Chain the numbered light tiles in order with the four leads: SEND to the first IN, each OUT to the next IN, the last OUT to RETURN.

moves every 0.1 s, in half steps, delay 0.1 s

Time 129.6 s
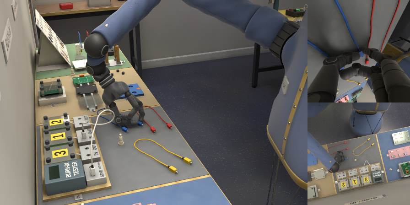C526 R478678581554581480583451526000t500493670i515518679m485475619e515553652

R506484498
R504470498
R502460498e504478492
R502472498e501482490
hold
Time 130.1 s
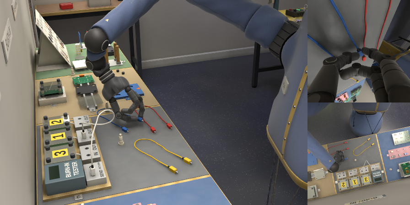C526 R478672581555581479583451526000t500491671i515516679m485475619e517550652

R502498498
hold
R502494500
R498474506498498504500
R491454516495496512500
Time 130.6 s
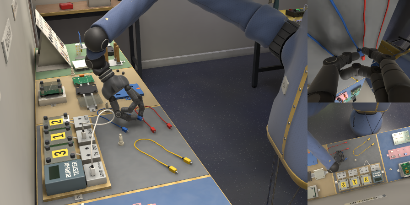C526 R478671582555581479583451526000t500491671i515516679m485475619e517549652

R480436533491492521500
R471426548488488527500
R467426556490488529500
R465430556492488532500e564468540
R463432556492486532500e564470540
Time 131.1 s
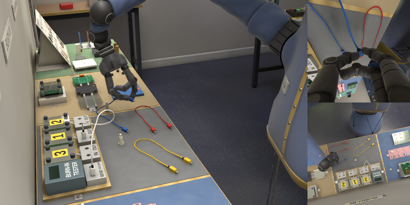C526 R470654594537590476589474537000t500491671i515516679m485475619e531540662

R465432558492486532500e562478540
R465432558494486532500e560490542
R465432558496486532500e553514549
R463432558496486534500e551518549
R465436558498486532500
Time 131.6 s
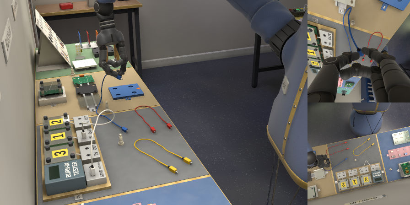C526 R458636610512595473586504550000t500491671i515516679m485475619e549536675

R463432556500486532500
R461432548500484534500
R457434524502484534500e526524528
R452442493502486532500e511526519
R459464454504488532500e499532516
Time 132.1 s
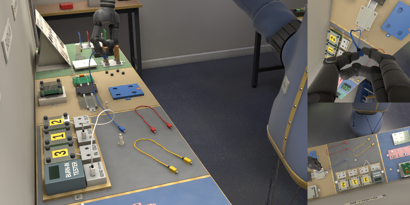C526 R446618622486595472572529562000t500491671i515516679m485475619e562538684

R473484420504488532500e497538520
R483498407504486534500
R490506401506486534500
R492510399506488534500
R492514399508488533500e484510497
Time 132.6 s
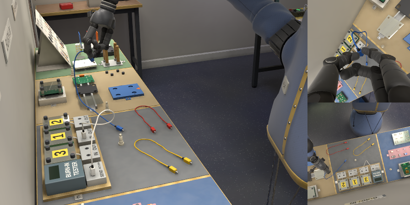C526 R438616600461588474552545573000t500491671i515516679m485475619e561544686

R490518401508488533500e477504489
R488524401508488533500e471504486
R487540411510488533500e465510484
R486556423512490533500
R487576449512490533500
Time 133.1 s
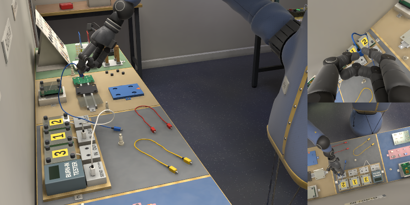C526 R433624576439576477529549582000t500491671i515516679m485475619e552543681

R487592475512490533500e471562512
R490600497512492533500e479574521
R492600506514494533500e484584527
R496594506512494527500e487582523
R500584504509496519500
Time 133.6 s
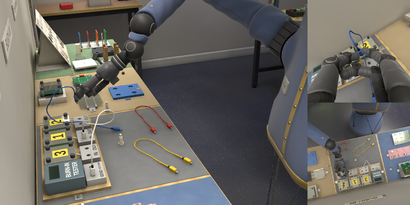C526 R428645572422559480510544589000t500491671i515516679m485475619e543557682

R504564500505498512500e495572520
R504546500e501572522
R504522500e505546516
R504506498
hold
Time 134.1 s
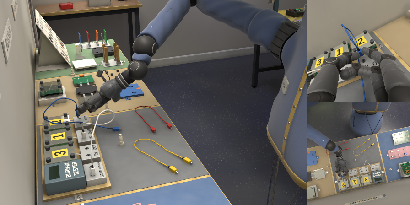C526 R428661573417553481505540591000t500491671i515516679m485475619e541573685

R502496496
hold
hold
hold
hold
R508512494e503530510
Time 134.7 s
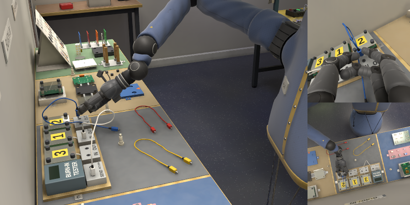C526 R428661573417553481505540591000t500491671i515516679m485475619e541573685

R514524493e501548512
R512524497e503536510
R506512498e500522504
R504508498e502516504
R502510498e500512502
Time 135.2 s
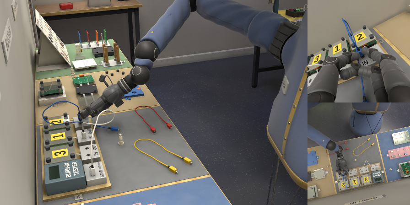C526 R430666572417553481505540591000t500491671i515516679m485475619e541579687

R502510498e500512502
R502508498e500512502
R502506498e500510502
R502506498e500510502
R500506498e498508500
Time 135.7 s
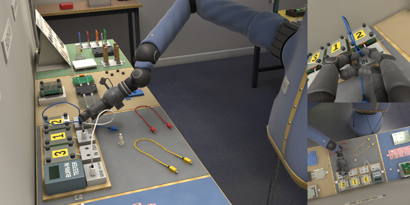C526 R430668572417552481505540591000t500491671i515516679m485475619e541581687

Re502508502
hold
hold
Rt500490500i500509500
Rt500485499i500512498
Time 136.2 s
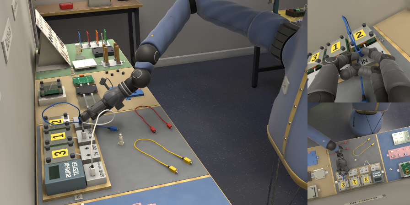C526 R430668572417552481504540591000t500491671i515515679m485475619e541582687

Rt500485499i500511498
Rt500490498i500514499
Rt500501499i500508501
Rt500506499i500504501
Rt500507500i500500501
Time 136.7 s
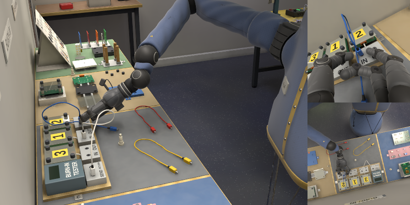C526 R430669572417553481505540591005t500475670i515531677m485475619e541582687

hold
hold
R496490494502500500500
R490486491504500500500
R492488492
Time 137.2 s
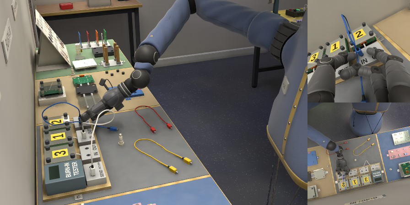C526 R429669572417553481504540592000t500482669i515531678m485475619e540581686

hold
hold
hold
hold
Rt500512500i500490501
Ri500483499
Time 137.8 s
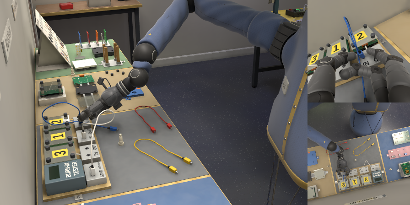C526 R428668571417553482505539592000t500482669i515531678m485475619e539580685

Ri500482498
Rt500506498i500481495
Rt500508494i500479493
Rt500507494i500479492
hold
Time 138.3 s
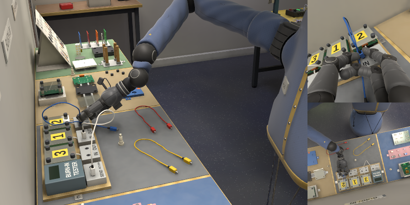C526 R428668571417553482505539592000t500492670i515517678m485475619e539580685

Rt500507494
Rt500509493
Rt500511492
hold
hold
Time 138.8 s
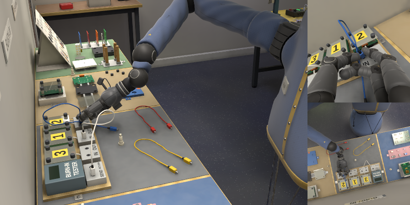C526 R428668571417553482505539592000t500493667i515516678m485475619e539580685

Rt500516495i500479490
Rt500517494i500478490
hold
Ri500475489
Ri500474488
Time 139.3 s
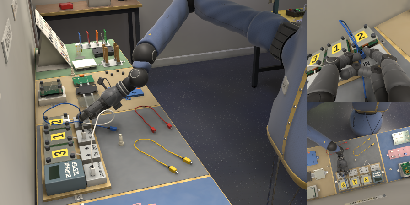C526 R428668571417553482504539592000t500496668i515519679m485475619e539580685

hold
hold
hold
hold
R500504498504500496500
R500510498508500492500
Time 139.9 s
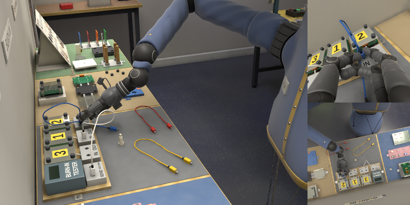C526 R428668571417553482504539592000t500496668i515519679m485475619e539580685

R500514498506500492500
R502516498
hold
R504510500
hold
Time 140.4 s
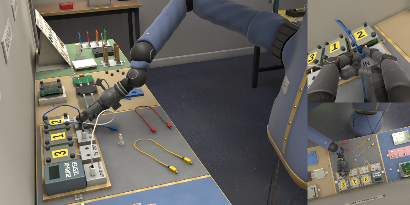C526 R428669571419556483505535593000t500496668i515519679m485475619e536578683

hold
hold
hold
hold
hold
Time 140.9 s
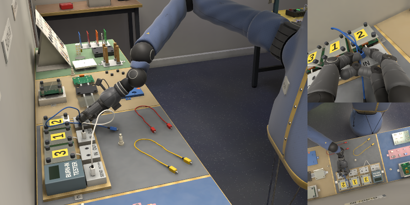C526 R428669571419556483505535593000t500496668i515519679m485475619e536578682

hold
hold
hold
hold
R504502500
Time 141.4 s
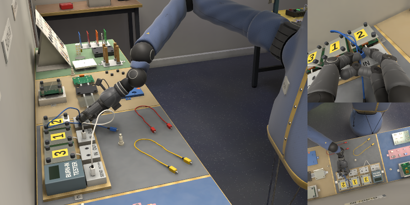C526 R428669571419556483505535593000t500496668i515519679m485475619e536578682

R504496500
R504494500
hold
hold
Rt500479505i500515500
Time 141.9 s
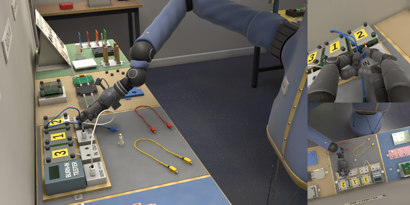C526 R428669571419557483506535593000t500496668i515519679m485475619e536578683

Rt500485501i500512498
Rt500485500i500511497
Rt500491498i500509499
Rt500499500i500503501
Rt500502501i500500502
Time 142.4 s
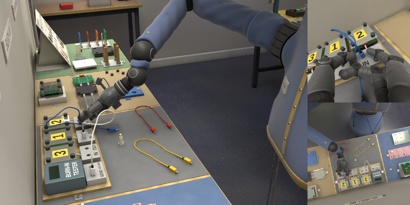C526 R428668571419557483506535593003t500478669i515532677m485475619e536578683

Rt500504500i500498501
Rt500503500
hold
hold
R520478505
R539456510502500498500
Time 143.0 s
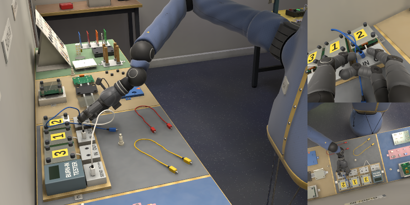C526 R428668571419557484506535593000t500483670i515531678m485475619e536578683

R548438509509502488500e510442493
R544434501517504475500e482400457
R533440492526506463500e454394427
R523454489531508456500e437400404
R525468489533510452500
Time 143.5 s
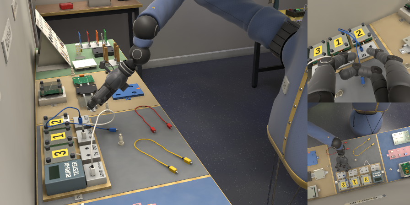C526 R439655572429570491511523597000t500483670i515531678m485475619e535560677

R533478488533510448500
R535490484533508446500
R535504484531506446500
R529516486529506448500e433472378
R521522487525504449500e435484378
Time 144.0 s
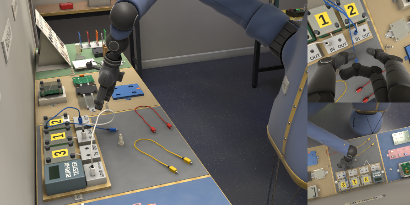C526 R447652571469593518520487597000t500483670i515531678m485475619e518540647

R517524487523504451500e443478372
R515524489521504455500e452472363
R513524489519504457500e458478357
R511524491516504459500e462488356
R508526492514504461500e464498354
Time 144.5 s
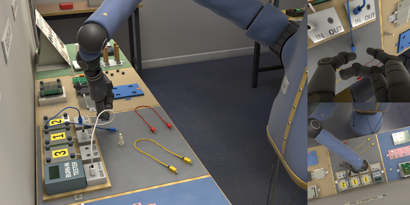C526 R453660569515591539510459591000t500483670i515531678m485475619e505533612

R506526494512502467500e470508364
R508530494509502477500e476516390
R508526494505502486500e484516427
R506512496502500494500
hold
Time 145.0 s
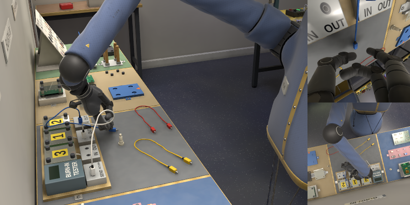C526 R455667568537581545501451587000t500483670i515531678m485475619e498533581

hold
hold
R500508500500504500500
R498518504500508500500
R498522506500508502500
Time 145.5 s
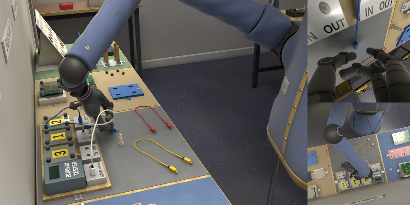C526 R455669568538581545503451587000t500483670i515531678m485475619e498534580

R498522504500508502500
R500522500
R502520498500502500500
R502514498
R502510498
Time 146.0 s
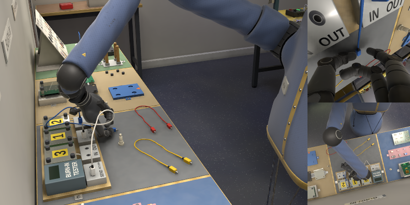C526 R454676569540581543507451587000t500483670i515531678m485475619e495540582

R502504498
R502500498t500500499
Rt500501496
Rt500499496
R502496498t500498497
R502484498t500499496
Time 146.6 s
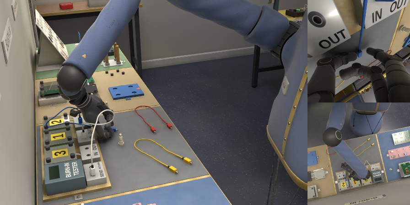C526 R454677569540581543507451587000t500484667i515531678m485475619e494541583

R502472498t500501500
R502478498t500501503
Rt500500505
R502504498
R502512498t500499503
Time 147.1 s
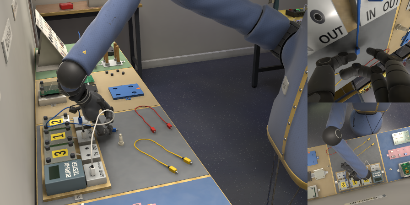C526 R454674569540581543507451587000t500483666i515531678m485475619e495539582

R502518498
R502520498
R502512498
Rt500499498
Rt500498497
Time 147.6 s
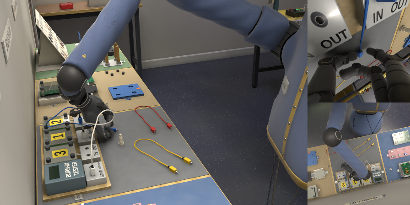C526 R454677568540582542507451587000t500485669i515531678m485475619e494541583

Rt500494497
Rt500498499i500490500
Rt500508503i500482498
Rt500516503i500482498
Ri500482496
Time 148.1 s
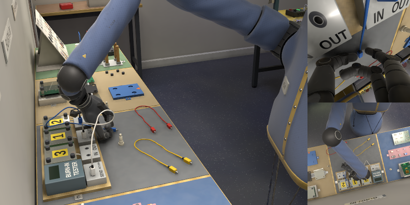C526 R454678569540582542507452587000t500487665i515523678m485475619e494541583

R504500500i500481494
Ri500478493
Ri500478492
Ri500479492
Rt500508496
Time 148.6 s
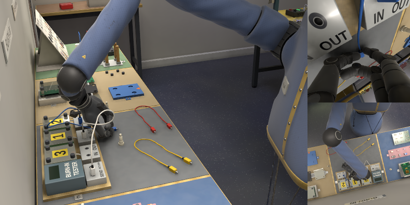C526 R454678569540581542507451587000t500494670i515519679m485475619e494542583

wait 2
R504492500
R504480500
R502468498
R502462498
R502472498
